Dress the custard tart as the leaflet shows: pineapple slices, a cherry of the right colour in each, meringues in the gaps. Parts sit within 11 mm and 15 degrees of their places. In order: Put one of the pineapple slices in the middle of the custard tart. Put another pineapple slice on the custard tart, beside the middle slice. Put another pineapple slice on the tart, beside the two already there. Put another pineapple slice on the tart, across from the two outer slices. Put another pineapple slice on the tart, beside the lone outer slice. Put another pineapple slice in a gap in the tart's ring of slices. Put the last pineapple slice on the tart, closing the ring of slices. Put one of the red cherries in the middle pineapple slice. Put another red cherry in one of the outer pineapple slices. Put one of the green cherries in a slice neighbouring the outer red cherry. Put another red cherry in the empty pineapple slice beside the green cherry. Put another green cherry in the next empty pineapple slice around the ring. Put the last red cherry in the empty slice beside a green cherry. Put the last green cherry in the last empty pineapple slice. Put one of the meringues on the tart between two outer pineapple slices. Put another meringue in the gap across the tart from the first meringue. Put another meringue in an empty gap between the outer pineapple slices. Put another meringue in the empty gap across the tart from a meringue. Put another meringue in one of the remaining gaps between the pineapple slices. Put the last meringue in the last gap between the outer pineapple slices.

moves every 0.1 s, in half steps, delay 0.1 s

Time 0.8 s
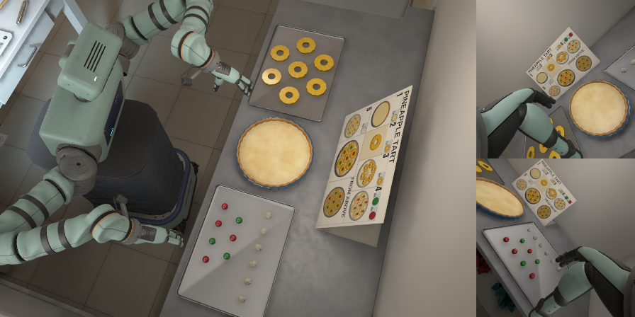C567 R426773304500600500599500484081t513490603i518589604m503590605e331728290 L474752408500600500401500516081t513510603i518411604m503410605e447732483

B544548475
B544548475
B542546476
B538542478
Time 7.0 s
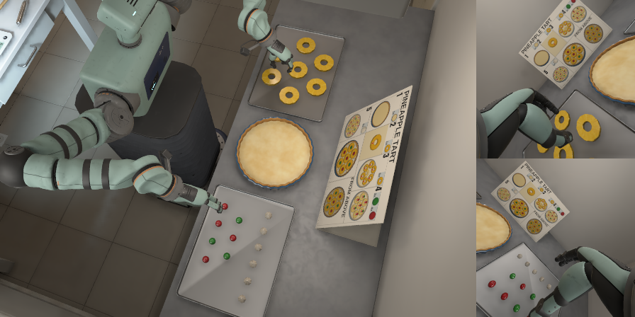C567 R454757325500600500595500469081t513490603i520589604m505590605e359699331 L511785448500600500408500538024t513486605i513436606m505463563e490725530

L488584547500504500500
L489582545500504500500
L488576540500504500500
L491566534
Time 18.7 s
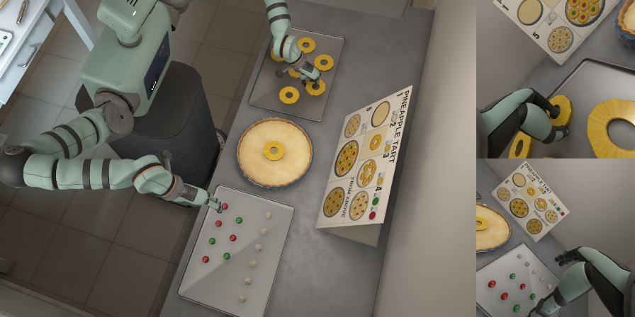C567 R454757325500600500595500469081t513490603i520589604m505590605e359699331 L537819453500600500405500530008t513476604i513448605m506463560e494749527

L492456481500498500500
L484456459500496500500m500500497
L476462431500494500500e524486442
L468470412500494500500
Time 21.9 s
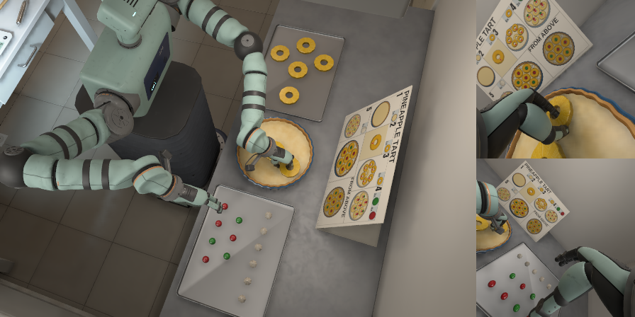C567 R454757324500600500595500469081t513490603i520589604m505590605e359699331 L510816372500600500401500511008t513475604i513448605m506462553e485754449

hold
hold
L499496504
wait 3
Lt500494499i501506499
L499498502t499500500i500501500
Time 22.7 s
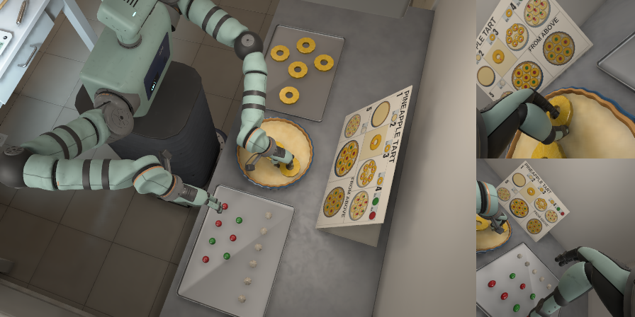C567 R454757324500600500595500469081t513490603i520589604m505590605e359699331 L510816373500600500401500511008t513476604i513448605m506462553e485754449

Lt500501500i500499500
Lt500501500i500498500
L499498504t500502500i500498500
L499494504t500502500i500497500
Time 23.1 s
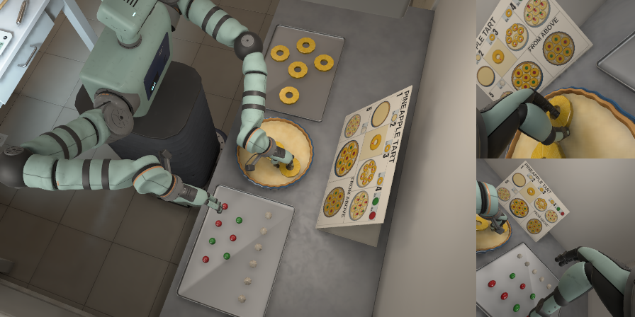C567 R454757324500600500595500469081t513490603i520589604m505590605e359699331 L510816372500600500401500511011t513478604i513446605m506462553e485754449

L497482503t500509500i500489500m500500502
L498466506t500508500m500501506
L499458527499502502500t500505500i500493500m500502506
L501460552499506502500m500501506e538468551
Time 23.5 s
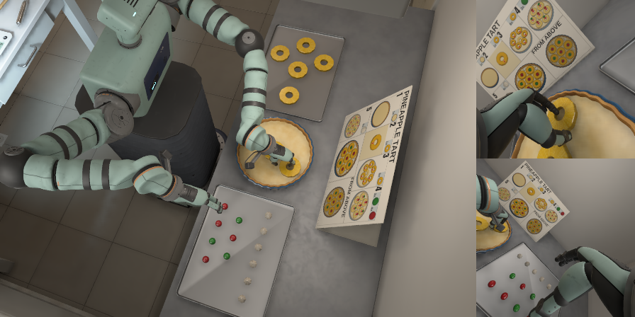C567 R454757324500600500595500469081t513490603i520589604m505590605e359699331 L510811373500600500401500512023t513485604i513437605m506463557e486752450

L503472579500508500500
L502482597500510500500m499499503
L501490604502510501500
L501496607502510501500
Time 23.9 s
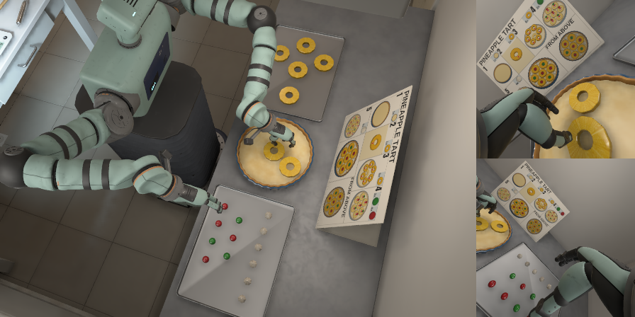C567 R454757324500600500595500469081t513490603i520589604m505590605e359699331 L511806388501600499402501517023t513485604i513436605m506464561e496746466

L501500607502510501500
L501502607503510503500
L502504605502510501500
L502508605502512501500
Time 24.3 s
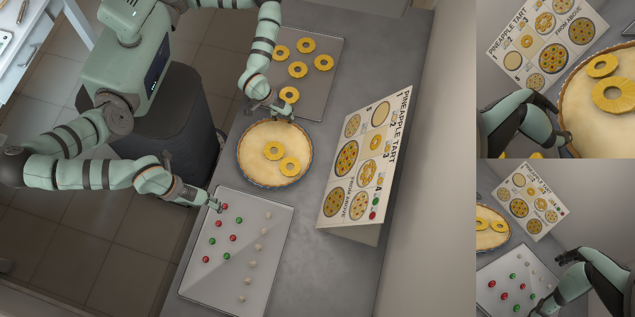C567 R454757324500600500595500469081t513490603i520589604m505590605e359699331 L511807413500600499403501526024t513485604i513436605m505463562e501744489

L501512607502512501500e490496608
L501516604502510501500
L500518592502508501500
L501518578502508501500
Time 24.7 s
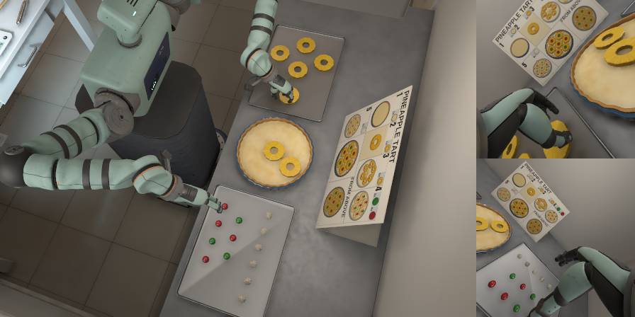C567 R454757325500600500595500469081t513490603i520589604m505590605e359699331 L512810435500600499406500534024t513485604i513436605m505463562e499744513

L501520555502506501500
L501520534500504500500
L499510517
hold
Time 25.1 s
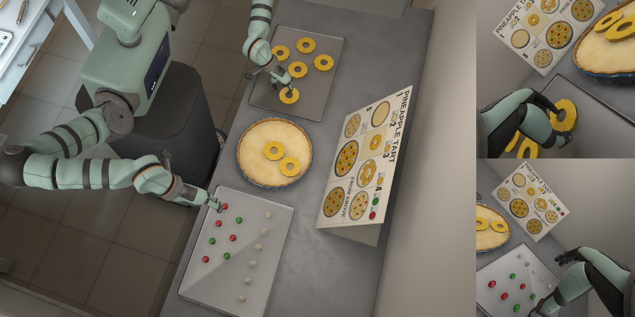C567 R454757325500600500595500469081t513490603i520589604m505590605e359699331 L512814446500600499407500538024t513485604i513436605m505463562e495745526

hold
hold
hold
L500512500t500497500i500503500
L500524500t500495500i500505500
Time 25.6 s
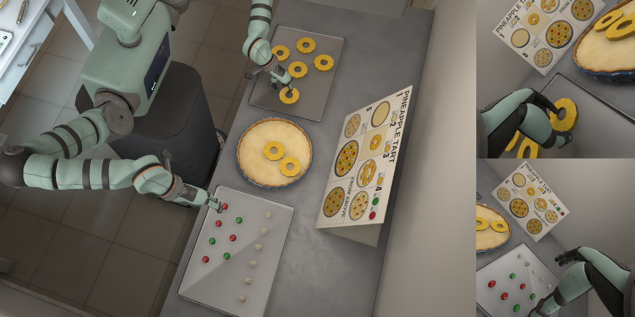C567 R454757325500600500595500469081t513490603i520589604m505590605e359699331 L512814446500600499407500538024t513485604i513436605m505463562e494746526

L500524500i500505500
L499516502t500496500i500505500
L499508502501500498500t500496500i500505500
Li500505500
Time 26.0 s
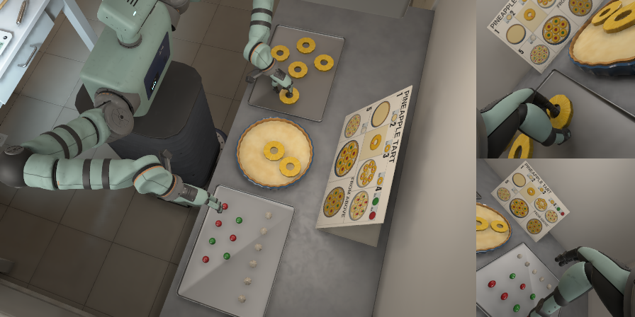C567 R454757325500600500595500469081t513490603i520589604m505590605e359699331 L513820446500600499407500538017t513481604i513440606m505463562e495749525

Lt500496500i500506500
Lt500496500i500506500
Lt500496500i500507500
Lt500499500i500504499
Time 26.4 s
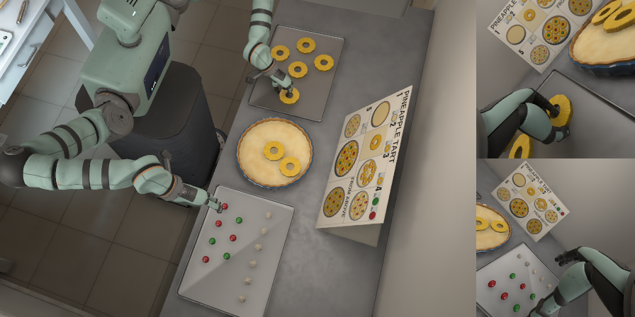C567 R454757324500600500595500469081t513490603i520589604m505590605e359699331 L513820446501600500407501538011t513477605i513444606m505463562e495749525

Lt500495499i501508498m500500499
L497498503t501490497i502512496m501500497
L497484503t501488496i502514495
L498466499i502513496m500500497
L501452480500504500500t500491498i501510498m500500497e507468485
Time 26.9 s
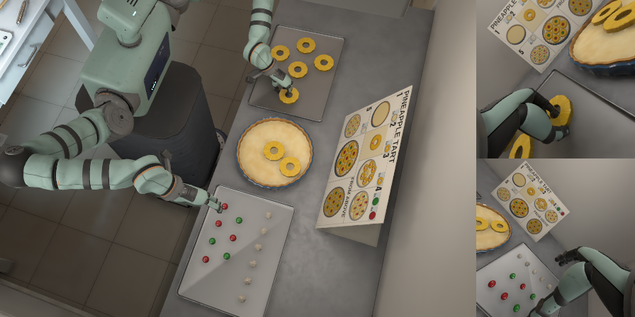C567 R454757325500600500595500469081t513490603i520589604m505590605e359699331 L513819446500600500407500538009t513476604i513447605m505463560e495749525

L501448457500510500500t500494499i501506499
L505456430500514500500m500500497
L508466408500514500500
L509474399500514500500t501493499i501507498m500500498
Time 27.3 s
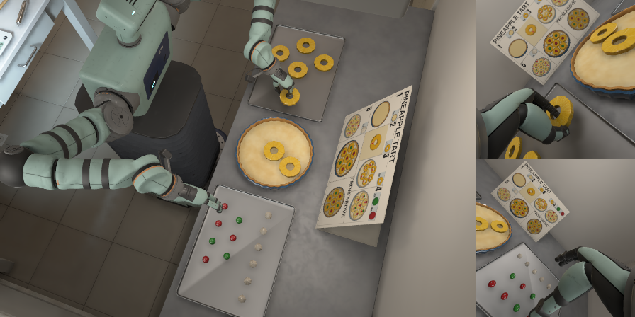C567 R454757325500600500595500469081t513490603i520589604m505590605e359699331 L513810439500600500409500542009t513477604i513447606m505463557e497743519

L509482397500516500500t501491498i501508497
L508490395498516499500t501490498i501509497m500500498e512506409
L508496398497514500500t501489497i502510497
L508502408497514500500t501488496i502512496m500499498
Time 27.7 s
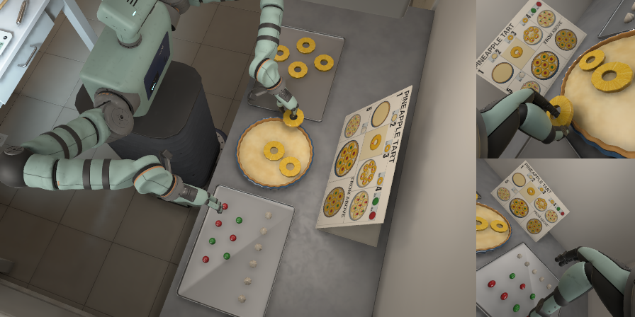C567 R454757324500600500595500469081t513490603i520589604m505590605e359699331 L516806414500600501416499554009t513476605i513447606m505463555e501744499

L506508423497512497500t501487496i502513496
L504516447497508497500
L502518468498506499500
L502510488
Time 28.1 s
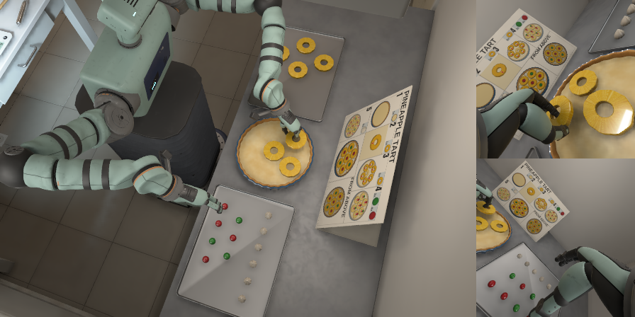C567 R454757324500600500595500469081t513490603i520589604m505590605e359699331 L517808396499600501420499561009t513476604i513447606m505462553e501748484

Lt501490497i502511496
L499498504498500499500t500493499i501508498
Lt500495499i501506498m500501501
L499500502t500494499
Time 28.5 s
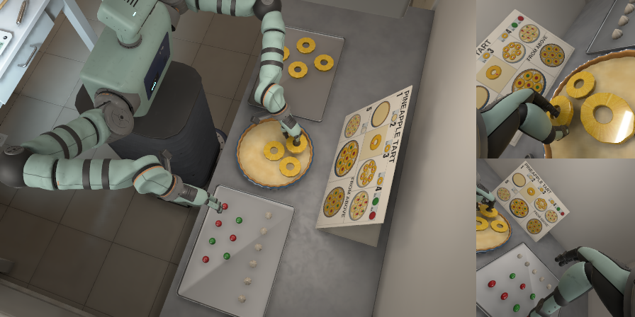C567 R454757324500600500595500469081t513490603i520589604m505590605e359699331 L518810394500600500421500562009t513476604i513447605m506462553e500749482

L500510500m500501502
L500522500
L499522502
L499516502
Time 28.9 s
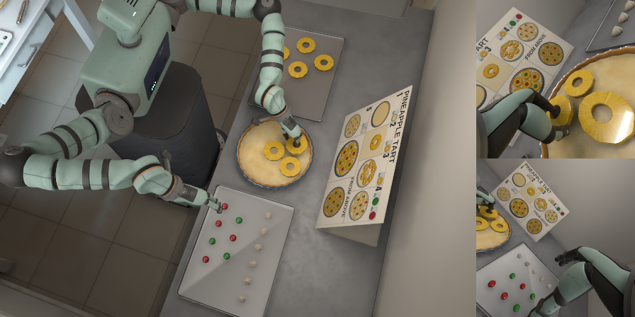C567 R454757324500600500595500469081t513490603i520589604m505590605e359699331 L518813394500600500421500562009t513476605i513447605m506463555e500751482

L499508502
hold
hold
L499498504t500497499i500503499
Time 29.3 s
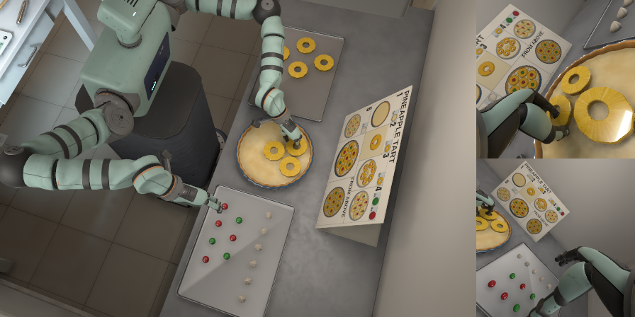C567 R454757324500600500595500469081t513490603i520589604m505590605e359699331 L518816394500600500421500562009t513476605i513447605m506463555e500753481

Lt500501500i500501500
Li500499500
L499498502t500502500i500498500
Lt500502500i500497500
L499496502t500503500i500496500
L499482502t500508500i500490500m500500502
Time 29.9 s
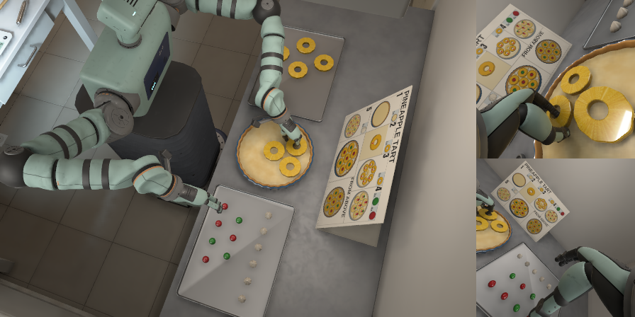C567 R454757324500600500595500469081t513490603i520589604m505590605e359699331 L518816394500600500421500562012t513479605i513445605m506463555e500753482

L499466507i500490500
L499462527500496500500t500505500i500494500m500500505
L497464552500492500500t500501500m500500505e507470542
L498472578500488500500e507470565
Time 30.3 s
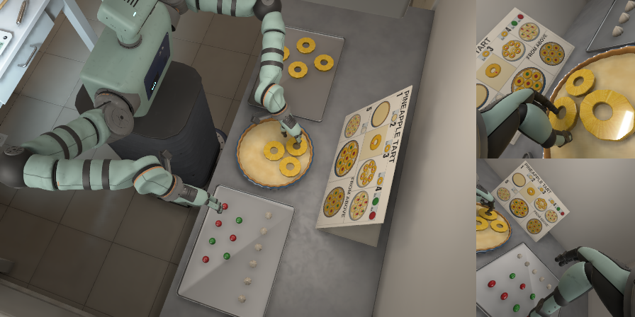C567 R454757324500600500595500469081t513490603i520589604m505590605e359699331 L518811396500600500420500561024t512486605i513435605m506463557e501750484

L499482597500486500500m500500503e503478579
L496490603500486500500
L498492604502486501500
L498496604502484501500
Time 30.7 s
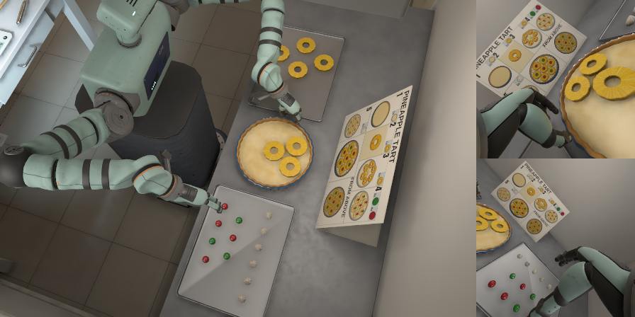C567 R454757325500600500595500469081t513490603i520589604m505590605e359699331 L518807415501600499415501553024t512485605i513436605m506463562e501744501

L498498604502484501500
L498500604502486501500
L498502604502486501500
L498504604502484501500e464482579
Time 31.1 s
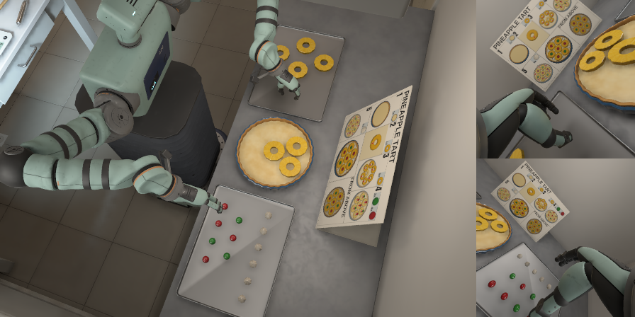C567 R454757324500600500595500469081t513490603i520589604m505590605e359699331 L518806435500600499410501544024t512485605i513436605m506463562e497742521

L498504604502484501500
L498506604502484501500
L499508602500484500500
L499510602500486500500
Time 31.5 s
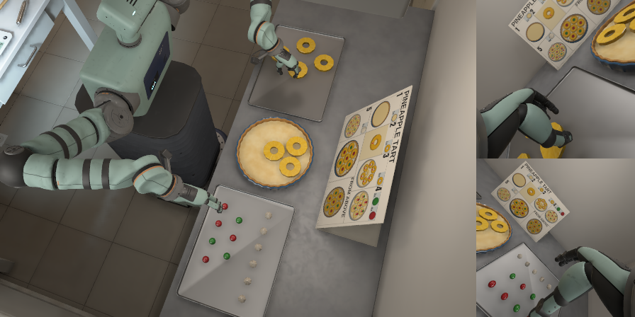C567 R454757325500600500595500469081t513490603i520589604m505590605e359699331 L517808460500600500405500532024t512485605i513436605m506463562e487738538

L498512601502486501500
L497514590502486501500
L498516576501488498500
L500516554501492498500
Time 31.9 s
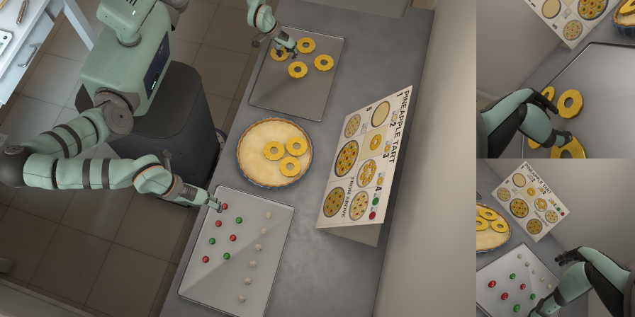C567 R454757325500600500595500469081t513490603i520589604m505590605e359699331 L517810479500600499403500523024t512485605i513436605m506463562e475735552

L499516533500494500500
L499510517
hold
hold
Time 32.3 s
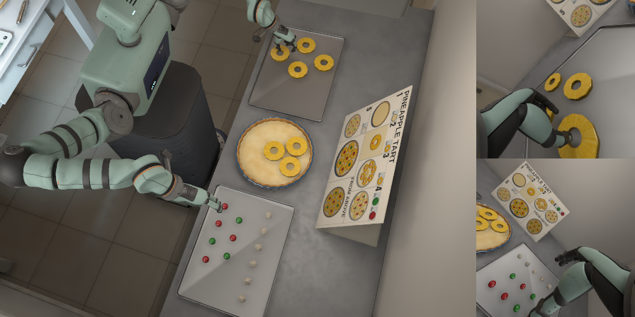C567 R454757325500600500595500469081t513490603i520589604m505590605e359699331 L517815490500600499401500517024t512485605i513436605m506463562e470734555

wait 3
L498498499
hold
L498496499
hold
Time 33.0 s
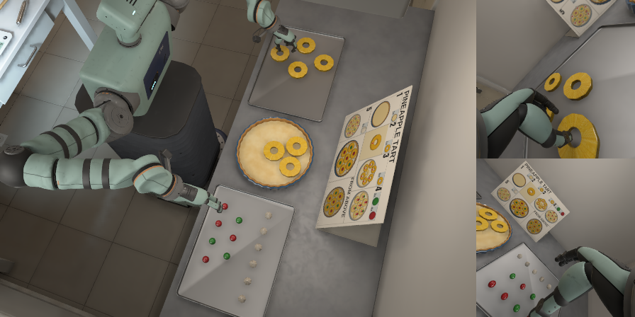C567 R454757325500600500595500469081t513490603i520589604m505590605e359699331 L517815490500600500401500517024t512485605i513436605m506463562e470734555

hold
L498510499t500497500i500503500
L500524500t500494500i500505500
L499524502i500505500
L499516502t500495500i500505500
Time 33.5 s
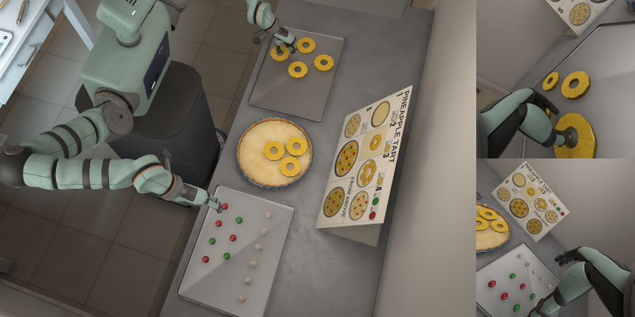C567 R454757325500600500595500469081t513490603i520589604m505590605e359699331 L517817489500600500401500517022t513484605i513437605m506463562e472736554

L499508502t500495500i500505500
Lt500495500i500505500
Lt500495500i500505500
Lt500494500i500505500
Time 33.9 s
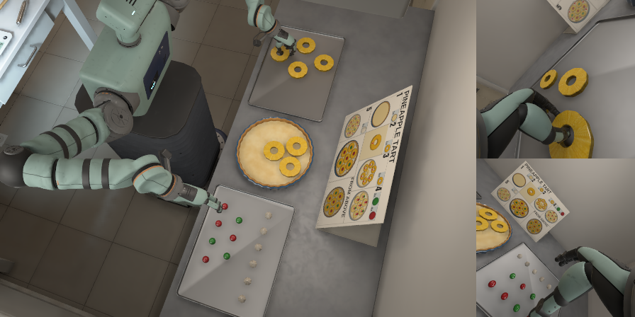C567 R454757325500600500595500469081t513490603i520589604m505590605e359699331 L517820489500600499401500517013t512479605i513443605m506463562e472737554

Lt500493500i500505500
Lt500497499i500502499
Lt501492497i501506498m500500499
L499498502t501487496i501510497m500500497
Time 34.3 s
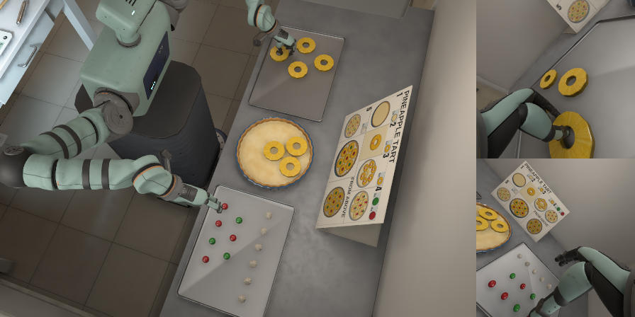C567 R454757325500600500595500469081t513490603i520589604m505590605e359699331 L517820489500600500401500517010t512478605i513446606m506463562e472737554

L499484502t502484495i502512496
L498468496t501486496m500500497
L493456477i502512496m500500497e509484492
L486454450e526490477
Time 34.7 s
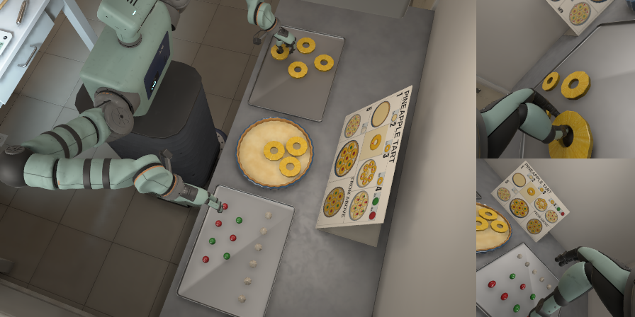C567 R455757325500600500595500469081t513490603i520589604m505590605e359699331 L517816489500600500401500517008t513475604i513447605m506463559e471736554

L481462422m500500497
L476470403502500501500
L475476395
L472482392m500500498
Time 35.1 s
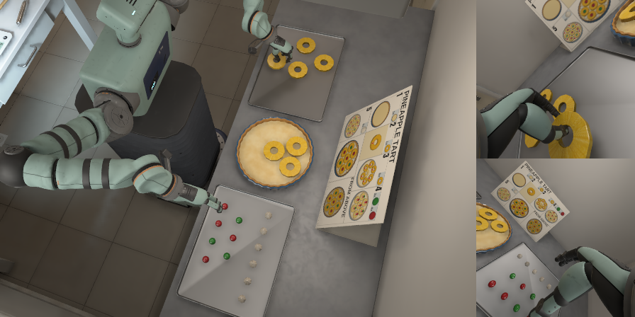C567 R454757325500600500595500469081t513490603i520589604m505590605e359699331 L513808471500600500401500517008t512475604i513447605m506463556e480736546

L470486394e567520402
L472488395e559512393
L473492393m500499498e549512385
L472492392498502499500e539508385
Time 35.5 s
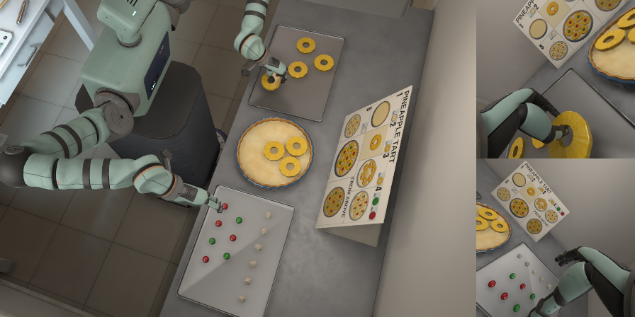C567 R454757325500600500595500469081t513490603i520589604m505590605e359699331 L507806447500600500401500517008t512475604i513447605m506463554e495741525

L470494394e528510383
L472498395
L474500396
L472502398
